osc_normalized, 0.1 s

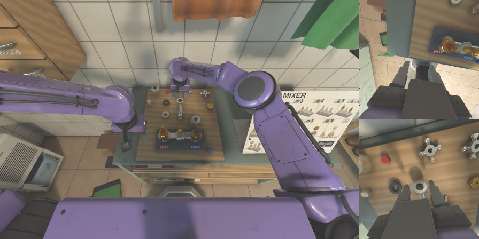R 630 -2 67, 10 0 -99, -1 -100 0, 50. L 335 158 164, -1 0 -100, 2 -100 0, 51. Base. Head 0 57. Camera 120 0 628, 54 0 -84, 0 -100 0

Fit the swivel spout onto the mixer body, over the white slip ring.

[0.000, 0.000, -0.048, 0.000, 0.000, 0.000, -0.07, 0.000, 0.000, 0.000, 0.000, 0.000, 0.000, -0.09, 0.000, 0.000, 0.000, 0.000, 0.000]
